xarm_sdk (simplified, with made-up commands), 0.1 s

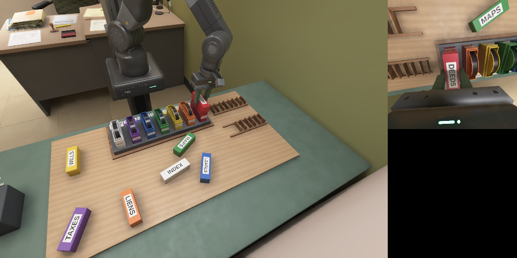R 448 191 114, -6 -13 -99, 2 -99 13, 31. Base. Camera 942 -90 575, -59 31 -75, 42 91 4
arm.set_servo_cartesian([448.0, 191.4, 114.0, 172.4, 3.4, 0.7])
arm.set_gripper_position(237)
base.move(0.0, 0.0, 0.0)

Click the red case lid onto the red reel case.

arm.set_servo_cartesian([446.6, 189.5, 112.3, 172.5, 3.4, 0.7])
arm.set_gripper_position(161)
base.move(0.0, 0.1, 0.0)
